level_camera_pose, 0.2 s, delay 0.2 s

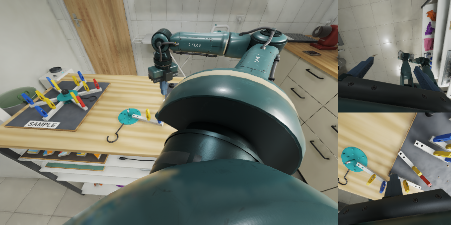R -24 337 473, -1 100 1, 83 0 56, 0. L -374 294 -258, 0 100 0, 43 0 90, 110. Base. Head -65 45. Camera 459, 0 70 71, 100 0 0
R494584368499600501583500556000 L406573186500600500543500590110 B500500500 E500500

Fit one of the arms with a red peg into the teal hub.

R497581371499600501574500567030
